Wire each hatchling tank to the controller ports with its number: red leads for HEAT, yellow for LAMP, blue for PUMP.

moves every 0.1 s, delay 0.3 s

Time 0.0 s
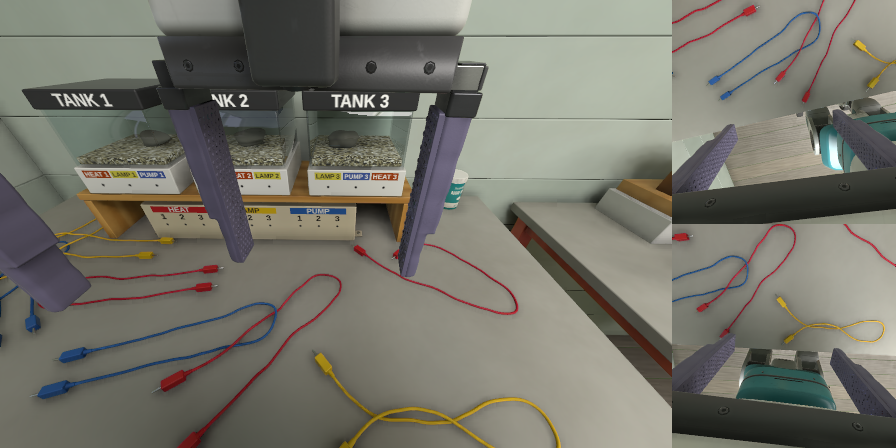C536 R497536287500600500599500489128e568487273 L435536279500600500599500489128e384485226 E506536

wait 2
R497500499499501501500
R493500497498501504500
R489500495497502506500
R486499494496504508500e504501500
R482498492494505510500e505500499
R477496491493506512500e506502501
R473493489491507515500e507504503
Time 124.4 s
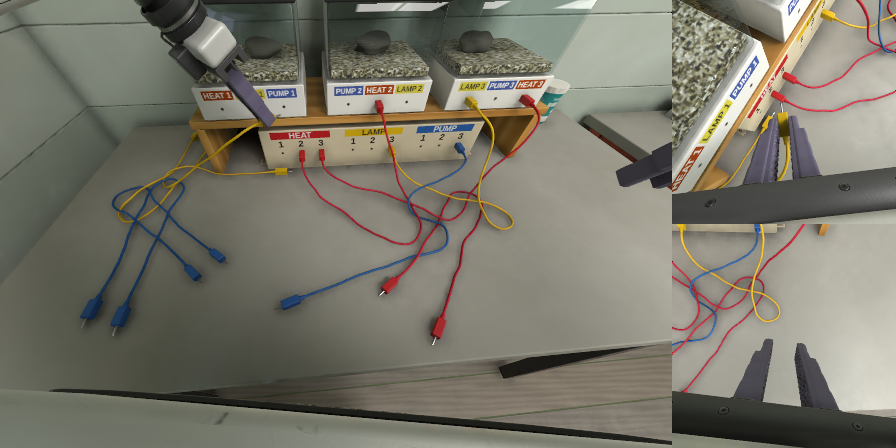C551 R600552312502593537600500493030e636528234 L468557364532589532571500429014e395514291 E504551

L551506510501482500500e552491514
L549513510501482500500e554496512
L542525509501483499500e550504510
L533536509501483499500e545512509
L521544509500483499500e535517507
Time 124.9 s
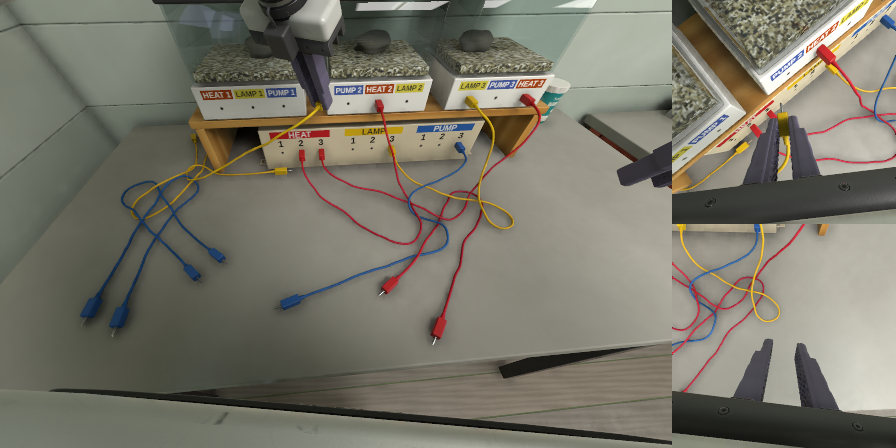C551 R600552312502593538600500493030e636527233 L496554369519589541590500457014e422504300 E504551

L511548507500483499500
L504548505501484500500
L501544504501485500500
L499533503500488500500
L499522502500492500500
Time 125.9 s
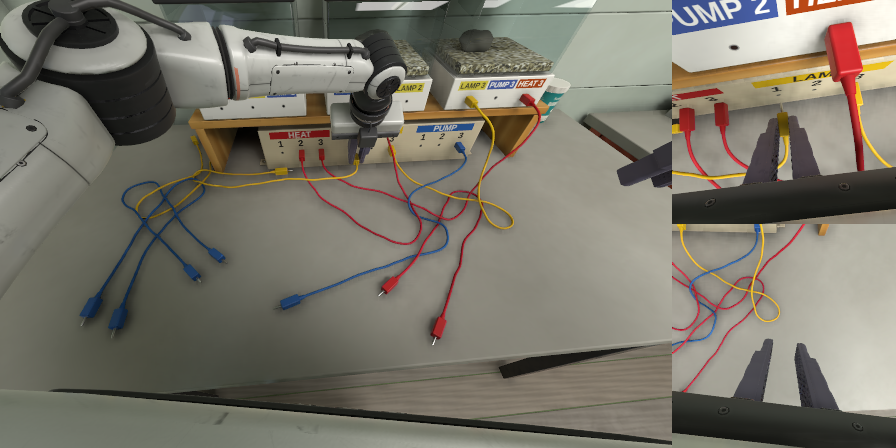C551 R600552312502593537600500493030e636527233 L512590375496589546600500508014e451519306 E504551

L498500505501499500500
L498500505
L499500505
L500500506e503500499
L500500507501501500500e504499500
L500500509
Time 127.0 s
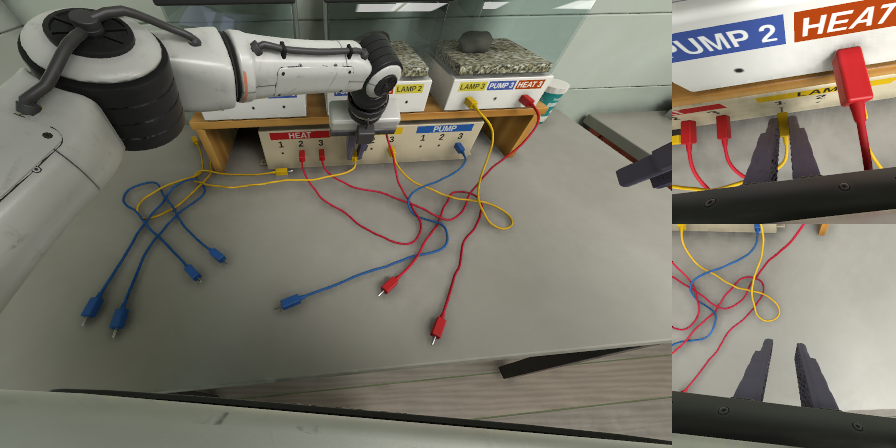C551 R600552312502593538600500493030e636527233 L511590380496588547600501508014e453521306 E504551

L499501510
L498502515502500500500
L498504517504500500500
L498504518
L498504518504500499500
L498504516
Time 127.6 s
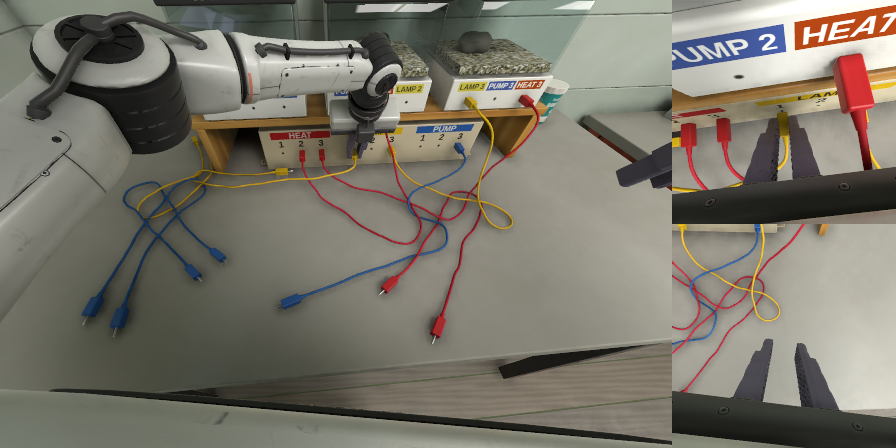C551 R600552312502593538600500493030e636527234 L511590382495588547600501509014e455522306 E504551

L499503510502500499500
L499501504500500499500
L500501500
L500500497500500500500
L500500496
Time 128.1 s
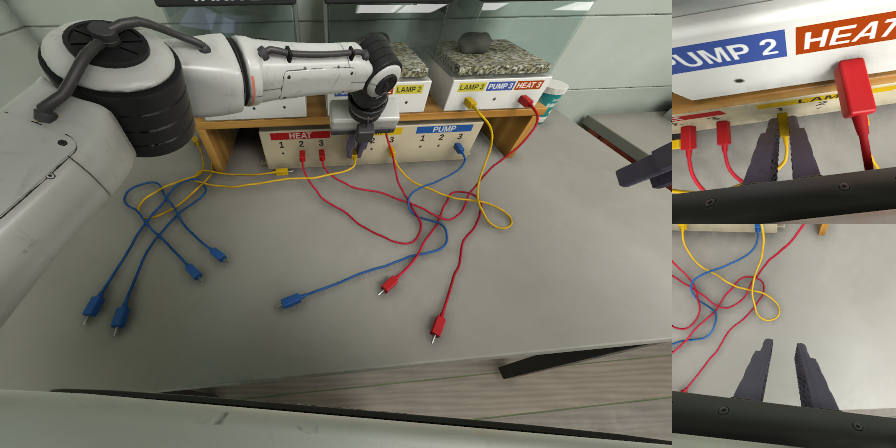C551 R600552312502593538600500493030e636527234 L511591383495588547600501509014e455522307 E504551

L500500496499500500500
hold
hold
L500500496499500500514
hold
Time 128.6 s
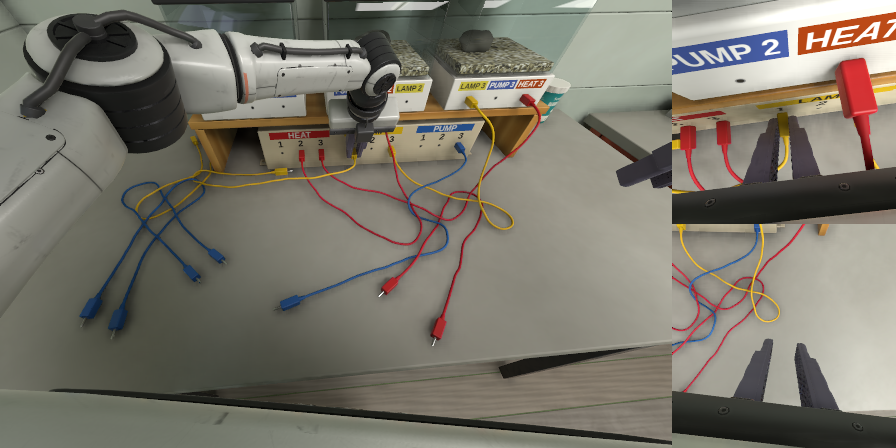C551 R600552312502593537600501493030e636527233 L511590382496588547600500509014e453521305 E504551

hold
hold
hold
hold
hold
hold
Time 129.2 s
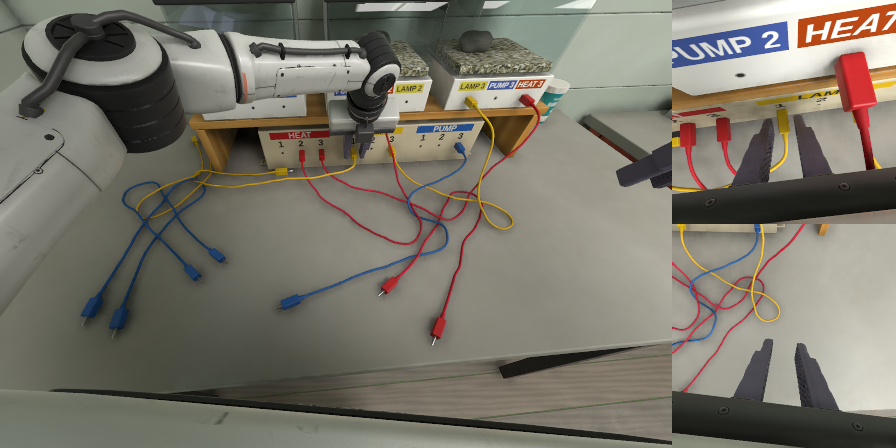C551 R600552312502593538600500493030e636527233 L511590381496588547600500508028e453522306 E504551

hold
L501492499500500500473
L501483497
L501471495e498481496
L500461494501500501500
L498454493
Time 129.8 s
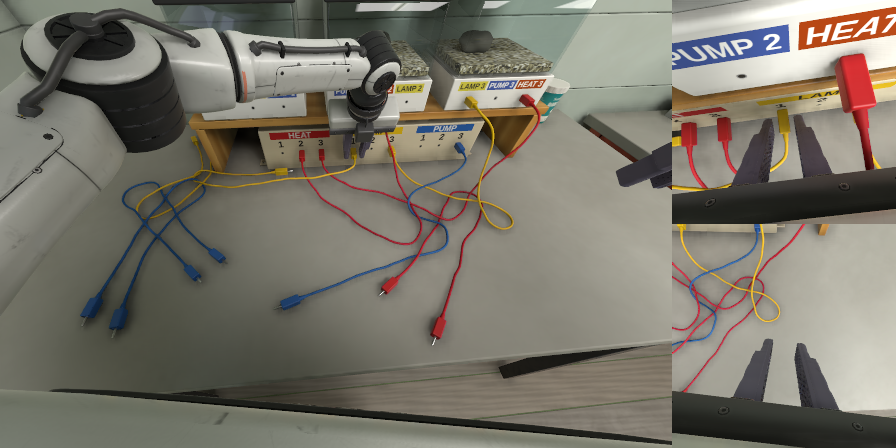C551 R600552312502593537600500493030e636527233 L511589381496588547600500509028e453521305 E504551

L494453491501500500500
L484455491502500500500
L474460492502500500500e472474492
L464470493502500500500
L456480493502500500500
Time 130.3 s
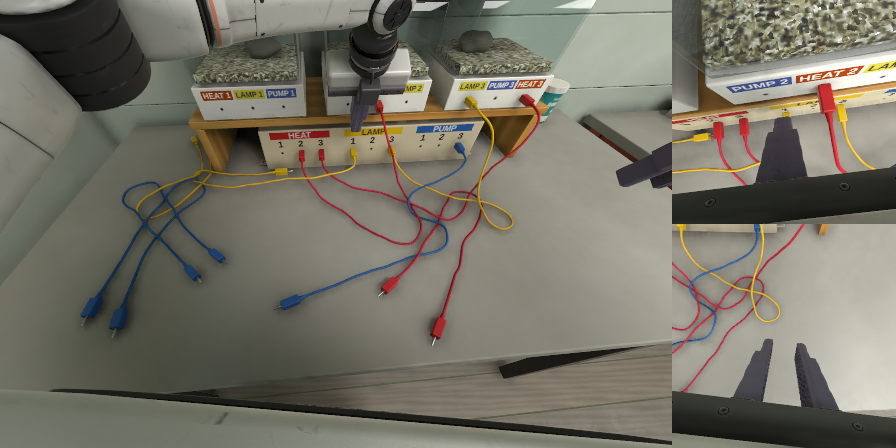C551 R600552312502593537600501493030e636527233 L510567377496587548600500508000e450509303 E504551

L451490495503500501500
L449497496503499501500e452495489
L449500496503499500500e452498487
L449500496503500500500e453502485
L449502496503500501500e455505482
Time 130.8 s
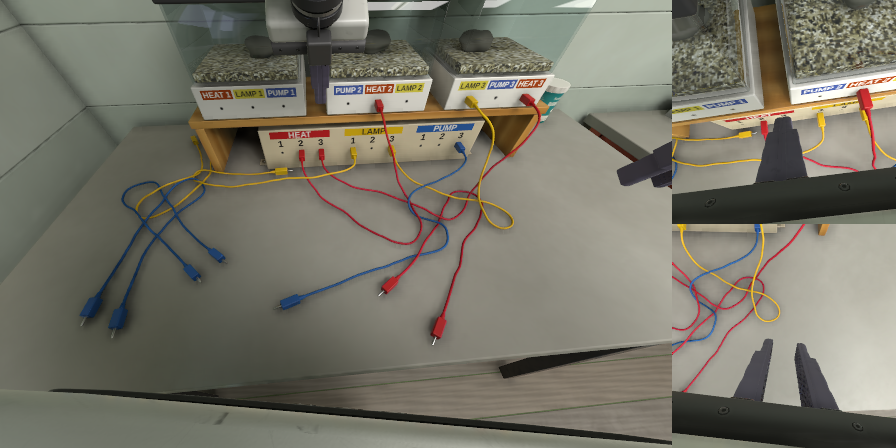C551 R600552312502593538600501493030e636527233 L489552373496585553600500508000e428499299 E504551

L450504496503500501500e458507481
L452512498503500501500e461512482
L456520501503500501500e466516484
L465532504502499500500e474520489
L475541506502499500500e483521495
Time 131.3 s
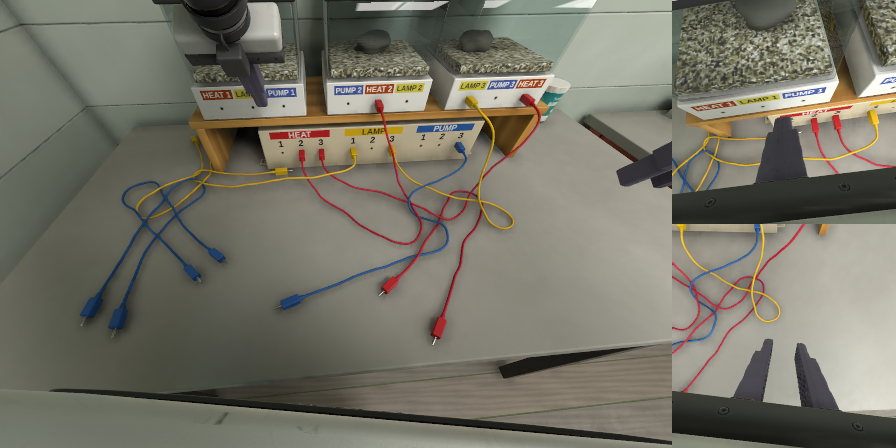C551 R600552312502593537600501493030e636527233 L461553371495581559600500508000e401501289 E504551

L485547508e492521502
L493549509502500501500e499519507
L497547510e503517509
L500542508501500500500
L500531506
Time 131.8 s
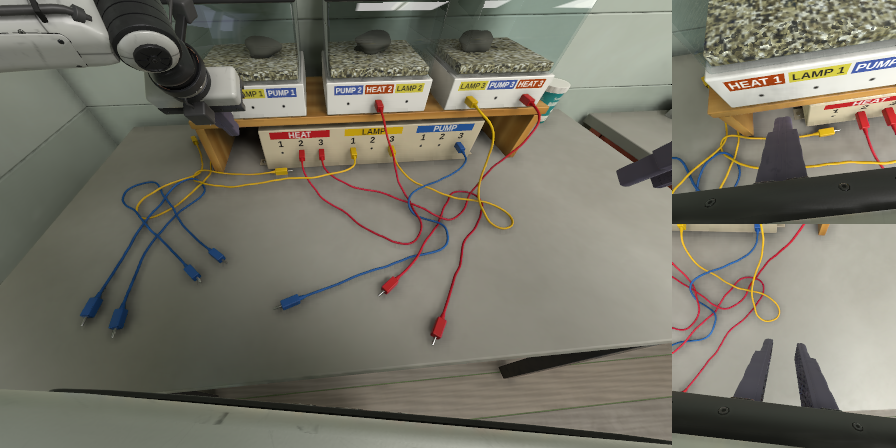C551 R600552312502593537600501493030e636527233 L444572373495578562600500509000e389512285 E504551

L500520504
L500510502
hold
hold
hold
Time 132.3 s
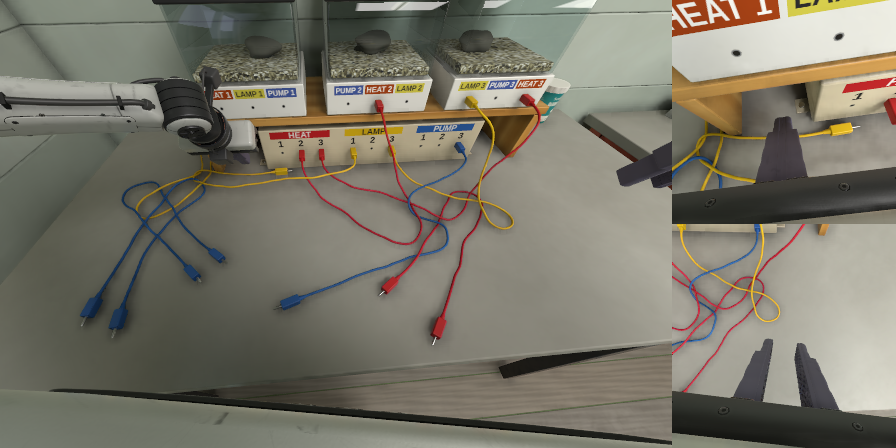C551 R600552312502593537600500493030e636527233 L443592377494577564600500509000e390520289 E504551

L499504503
L499508506
L499511507
L500513507
L500514505
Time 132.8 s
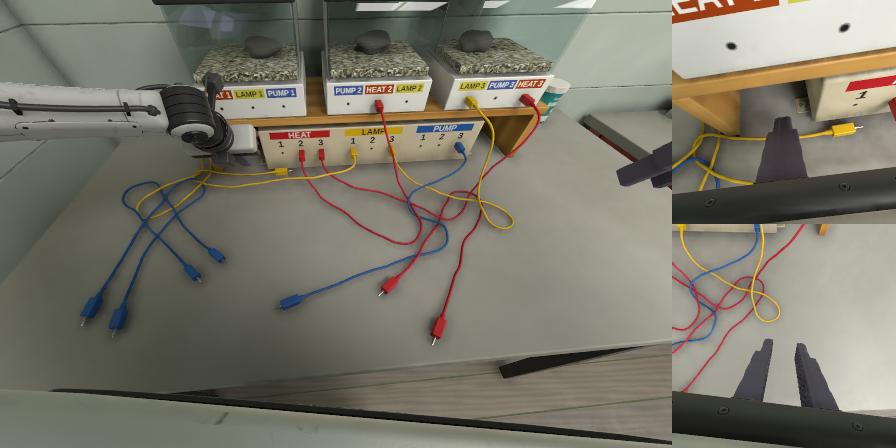C551 R600552312502593538600500493030e636527233 L443594378494577564600500509000e391521289 E504551

L500511501
L500507492e496500497
L500502484501500500500e493497494
L501499477
L502499473
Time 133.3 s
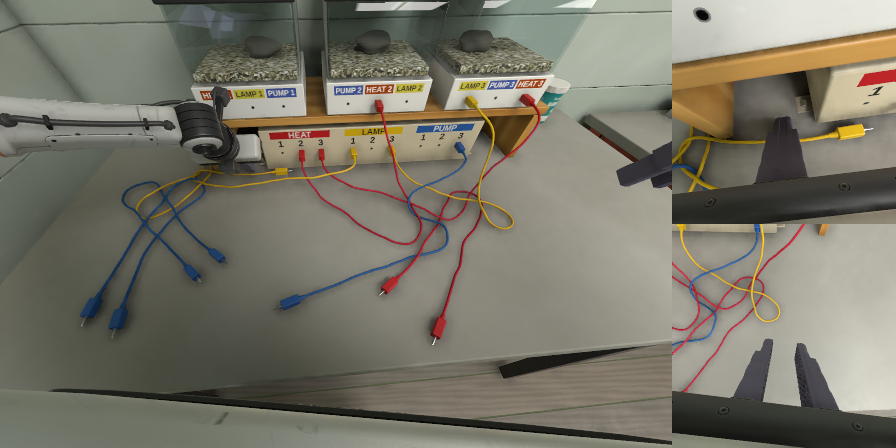C551 R600552312502593537600500493030e636527233 L442601380494577564600500509000e392524291 E504551

L502499472
L502496474
L501486483
L500477493e496486493
L500476498e498487495
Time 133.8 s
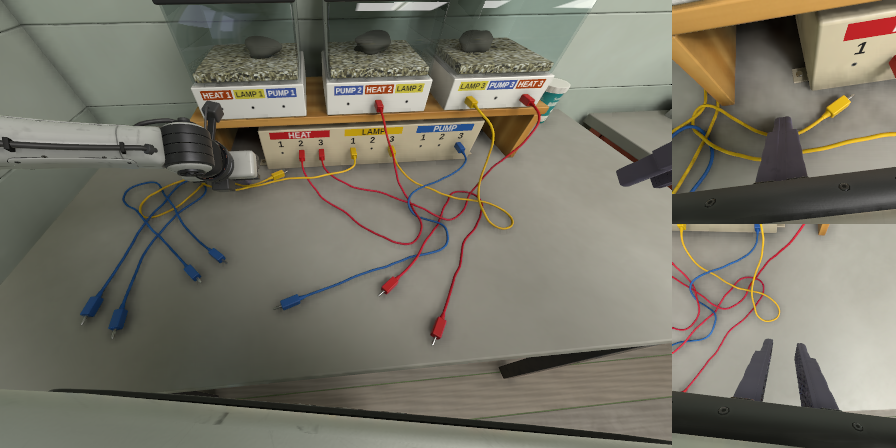C551 R600552312502593537600501493030e636527233 L443600366494576564600500509000e387524287 E504551

L500481500e498491496
L500490500
hold
hold
hold
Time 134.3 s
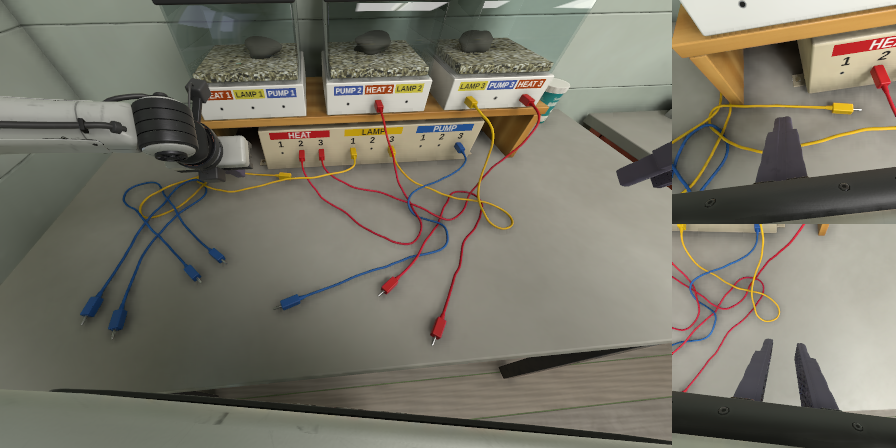C551 R600552312502593538600501493030e636527233 L443590363494576564600500509000e385519283 E504551

L506499503500504500500
L512498505500509500500
L516497506499514500500
L519496507499517500500
L520496508500518500500
L521497509500519500500
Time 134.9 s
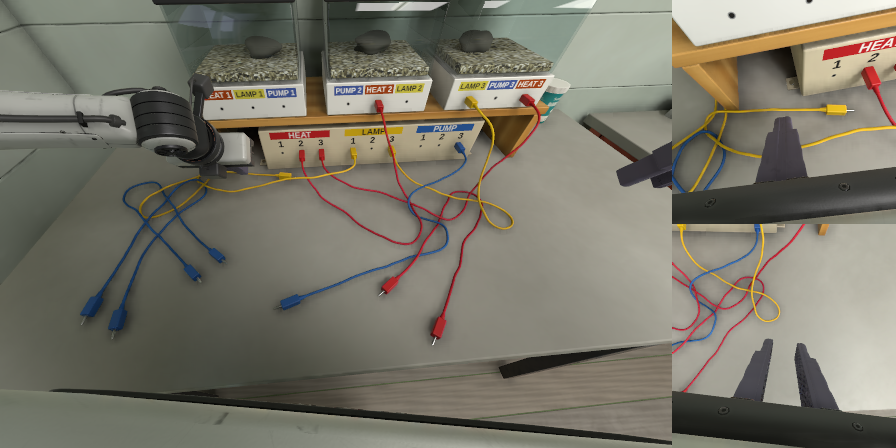C551 R600552312502593537600500493030e636527233 L446589364498576564600500502000e385518283 E504551

L521498509500519500500
L520500508500519500500e504497503
L519504508500519500500e505500505
L519507508500519500500
L516512507500519500500
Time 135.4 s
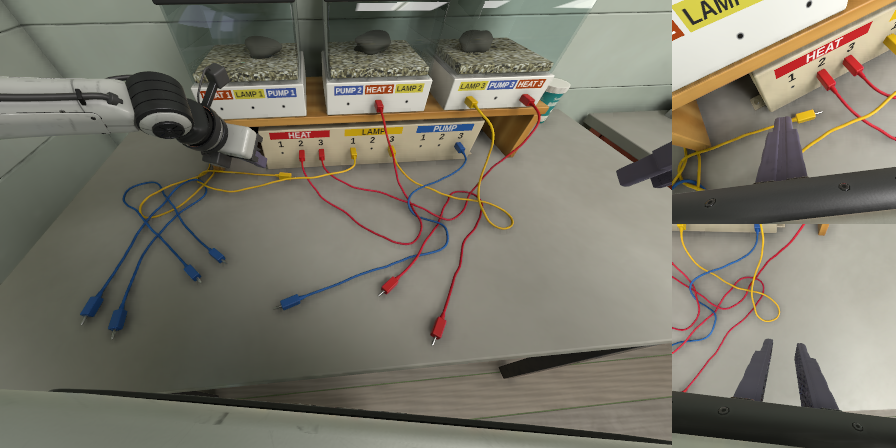C551 R600552312502593537600500493030e636527233 L457587369520577560595501468000e385519284 E504551

L512515506500518500500
L507516504500515500500
L503514502500511500540
L501508501500506500540
L500502500500501500540
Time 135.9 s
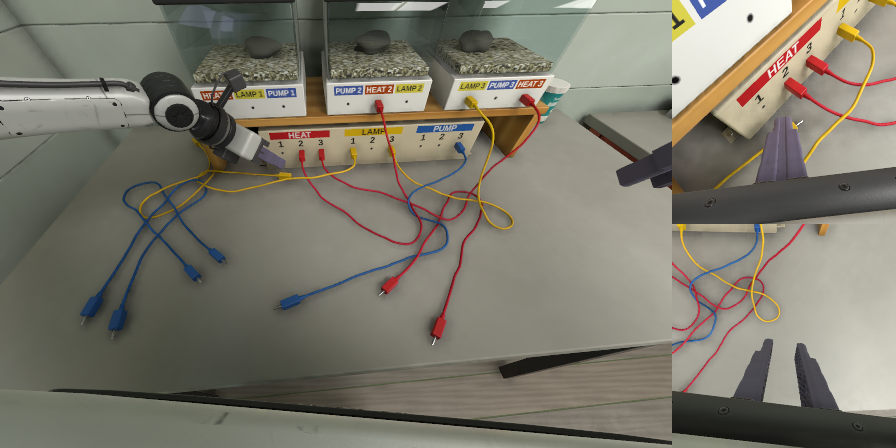C551 R600552312502593538600500493030e636527233 L466592373540578549578500437000e389522288 E504551

L500500500500500500540
L500500500501500500540
L499500500500500500526
hold
hold
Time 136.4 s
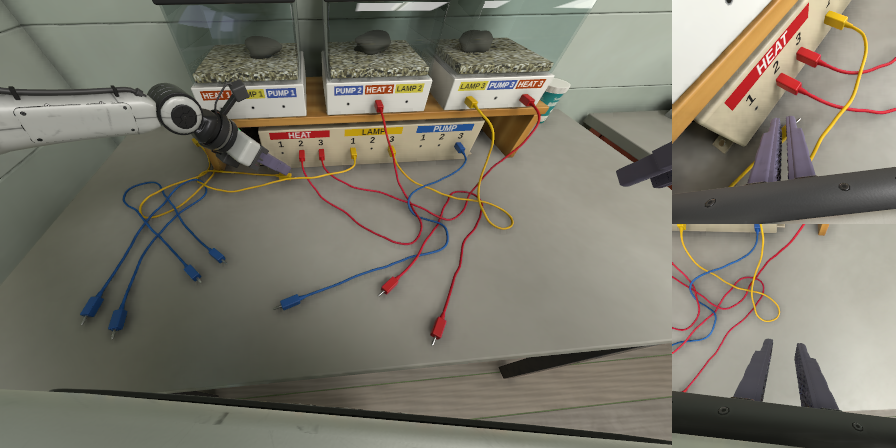C551 R600552312502593538600500493030e636527233 L467596373545578544571500429019e389526289 E504551

hold
hold
L500504500
L500508499
L500510499
L500510499
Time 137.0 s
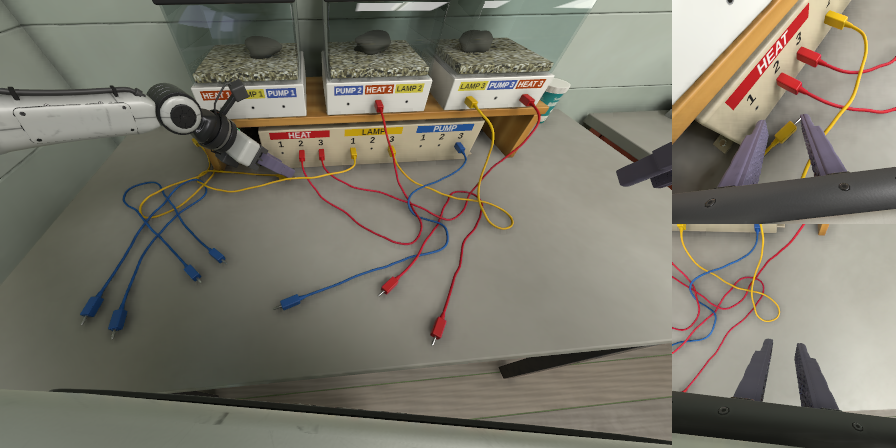C551 R600552312502593537600500493030e636527233 L467596373545578544571500429045e389526289 E504551

L500507496500503501500
L500502493499508502500
L499500490498513503500
L498500489497516504500e501503501
L498501488497517504500e503503503
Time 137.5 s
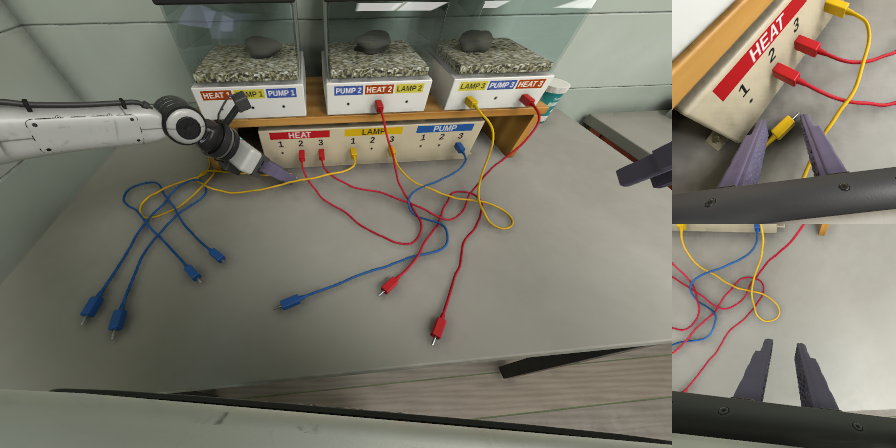C551 R600552312502593537600500493030e636527233 L467601373545578544570500429045e389528289 E504551

L499500489497518504500e504503503
L497501489498518504500e506504506
L497500489498518505500e507503506
L497500489499518505500e509501508
L497501490499518505500e510500508
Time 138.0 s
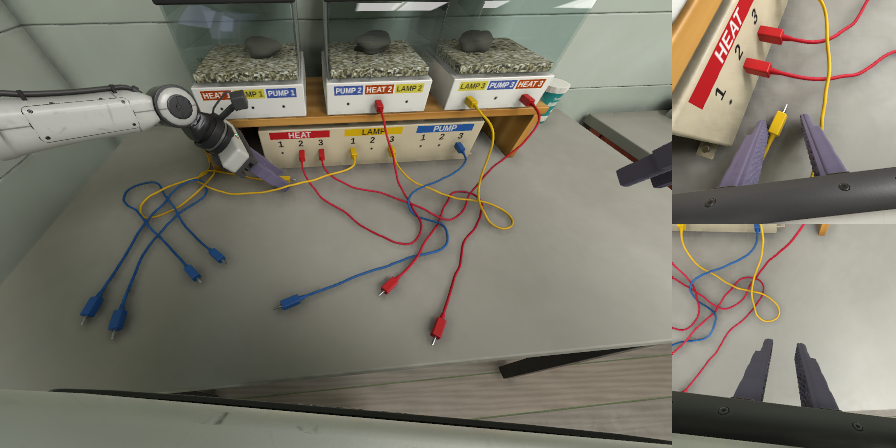C551 R600552312502593537600500493030e636527233 L466601367550583525545500411045e390530290 E504551

L497501490499518505500
L496501490499518505490
L496500490500518505500
L496500491500517505500
L497500493500513504500
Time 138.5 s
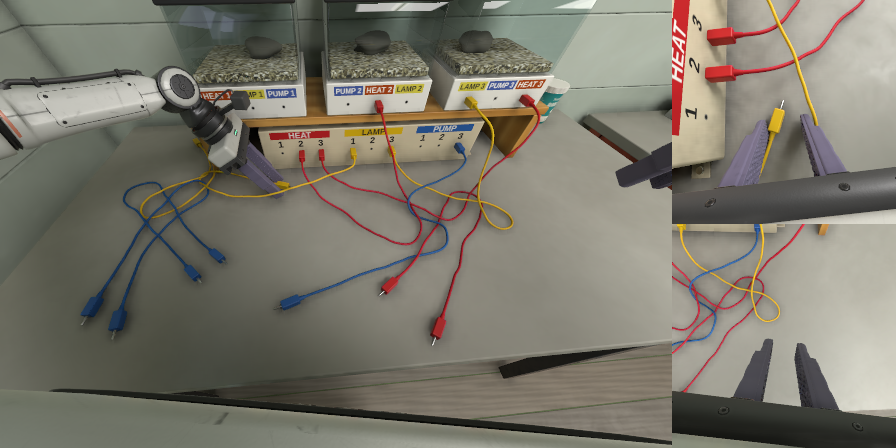C551 R600552312502593537600500493030e636527233 L465601361547588506512500401044e394531293 E504551

L497501495500509502500
L499500497500505501500
hold
hold
hold
